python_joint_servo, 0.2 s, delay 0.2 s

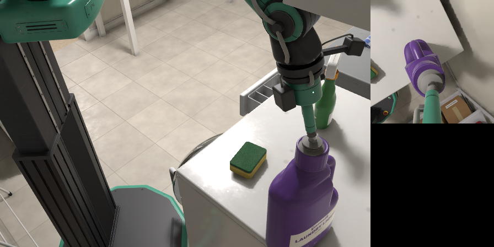R joints 34 57 12 55 2 42 123, 590 -356 1119, 22 -12 -97, 33 -92 20, 0. Torso joints 977. Camera 419 -820 1648, -9 73 -68, 100 3 -9
arm.servo_j([0.602, 1.001, 0.203, 0.958, 0.034, 0.727, 2.154])
arm.gripper.move(0.000)
torso.move(0.977)

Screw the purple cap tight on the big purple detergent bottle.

arm.servo_j([0.594, 1.005, 0.235, 0.983, 0.009, 0.651, 2.167])
